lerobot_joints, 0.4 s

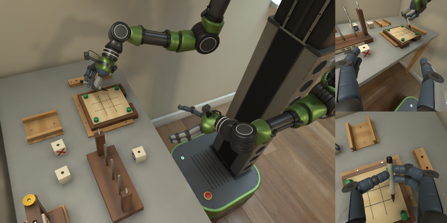R joints 18 2 99 44 -72 70, 604 -309 889, 59 -16 -79, -27 -96 0, 5, tips 0 -12 129, 12 10 130, -12 11 130. L joints -4 -27 112 74 -79 12, 387 14 909, 69 -62 -38, -67 -74 0, 126, tips 0 75 145, 12 -74 147, -12 -74 147. Torso joints 671. Base. Camera 773 447 1619, -40 -52 -75, -86 50 11
{"right_j1.pos": 17.8, "right_j2.pos": 1.7, "right_j3.pos": 99.2, "right_j4.pos": 44.3, "right_j5.pos": -71.6, "right_j6.pos": 70.5, "right_grip.pos": 4, "right_thumb_x.pos": 0.0, "right_thumb_y.pos": -11.7, "right_thumb_z.pos": 128.7, "right_index_x.pos": 11.5, "right_index_y.pos": 10.2, "right_index_z.pos": 130.2, "right_middle_x.pos": -11.5, "right_middle_y.pos": 10.5, "right_middle_z.pos": 130.3, "left_j1.pos": -4.5, "left_j2.pos": -27.2, "left_j3.pos": 111.9, "left_j4.pos": 74.0, "left_j5.pos": -78.6, "left_j6.pos": 12.4, "left_grip.pos": 100, "left_thumb_x.pos": 0.0, "left_thumb_y.pos": 75.2, "left_thumb_z.pos": 145.4, "left_index_x.pos": 11.5, "left_index_y.pos": -74.1, "left_index_z.pos": 146.5, "left_middle_x.pos": -11.5, "left_middle_y.pos": -74.1, "left_middle_z.pos": 146.5, "t1.pos": 670.8, "forward.pos": 0.0, "left.pos": 0.0, "turn_left.pos": 0.0}

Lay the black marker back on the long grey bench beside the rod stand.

{"right_j1.pos": 6.7, "right_j2.pos": 6.2, "right_j3.pos": 97.3, "right_j4.pos": 39.7, "right_j5.pos": -80.3, "right_j6.pos": 85.9, "right_grip.pos": 0, "right_thumb_x.pos": 0.0, "right_thumb_y.pos": -4.4, "right_thumb_z.pos": 123.9, "right_index_x.pos": 11.5, "right_index_y.pos": 4.1, "right_index_z.pos": 127.5, "right_middle_x.pos": -11.5, "right_middle_y.pos": 3.8, "right_middle_z.pos": 126.7, "left_j1.pos": -4.5, "left_j2.pos": -27.1, "left_j3.pos": 111.9, "left_j4.pos": 74.0, "left_j5.pos": -78.7, "left_j6.pos": 12.5, "left_grip.pos": 100, "left_thumb_x.pos": 0.0, "left_thumb_y.pos": 75.2, "left_thumb_z.pos": 145.4, "left_index_x.pos": 11.5, "left_index_y.pos": -74.1, "left_index_z.pos": 146.5, "left_middle_x.pos": -11.5, "left_middle_y.pos": -74.1, "left_middle_z.pos": 146.5, "t1.pos": 670.8, "forward.pos": 0.1, "left.pos": -0.1, "turn_left.pos": 0.0}
